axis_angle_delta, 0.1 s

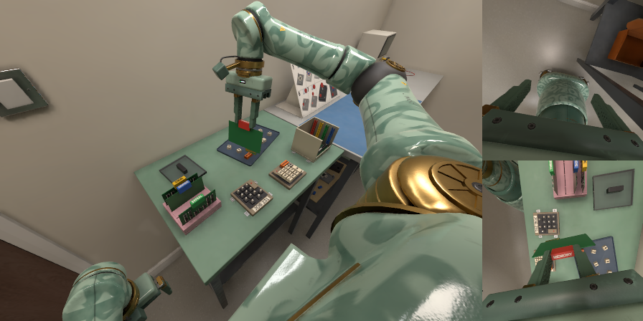R 441 -370 1088, -7 15 -99, 98 17 -5, 39. L 341 72 781, 0 0 -100, 0 -100 0, 110. Base. Head -44 44. Camera 133 -58 1357, 52 -50 -70, -69 -72 0

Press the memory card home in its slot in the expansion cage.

right position: -0.6 -5.7 0.1; rotation: -0.10 -0.04 -0.99 20.1; gripper: 0.0
left position: 0.0 0.0 0.0
base: 0.0 0.0 0.0
head: 0.1 0.0
